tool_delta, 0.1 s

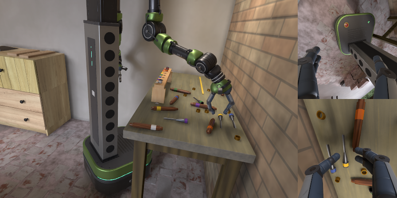R 363 357 753, 12 98 -13, -94 15 30, 36, tips 0 -27 146, 12 26 147, -12 26 146. L -231 492 1490, 3 92 -38, 40 -36 -84, 126, tips 0 75 145, 12 -74 147, -12 -74 147. Base. Camera 1181, 3 39 92, 100 -8 0

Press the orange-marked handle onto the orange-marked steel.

R551521508485493514501t500499500i500500500m500500500 L500500500500500500500 B500500500
